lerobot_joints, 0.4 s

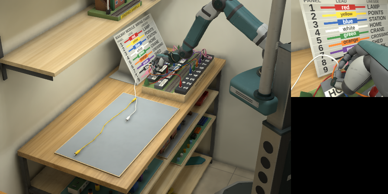R joints -23 49 106 -30 52, 640 284 918, 21 61 -77, 96 -28 4, 0, tips 18 35 107, 18 57 108, 6 43 74. Torso joints 697. Base. Camera -1200 1541 2102, 71 -47 -52, -55 -84 0
{"j1.pos": -22.9, "j2.pos": 49.5, "j3.pos": 106.3, "j4.pos": -29.6, "j5.pos": 52.4, "grip.pos": 0, "thumb_x.pos": 17.5, "thumb_y.pos": 35.1, "thumb_z.pos": 106.9, "index_x.pos": 18.3, "index_y.pos": 57.0, "index_z.pos": 108.5, "middle_x.pos": 6.4, "middle_y.pos": 43.1, "middle_z.pos": 74.5, "t1.pos": 697.2, "forward.pos": 0.0, "left.pos": 0.0, "turn_left.pos": 0.0}

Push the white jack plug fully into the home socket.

{"j1.pos": -22.9, "j2.pos": 51.5, "j3.pos": 105.3, "j4.pos": -30.4, "j5.pos": 52.4, "grip.pos": 0, "thumb_x.pos": 17.6, "thumb_y.pos": 35.5, "thumb_z.pos": 105.8, "index_x.pos": 18.7, "index_y.pos": 51.9, "index_z.pos": 107.6, "middle_x.pos": 6.4, "middle_y.pos": 43.2, "middle_z.pos": 74.7, "t1.pos": 697.1, "forward.pos": 0.0, "left.pos": 0.0, "turn_left.pos": 0.0}
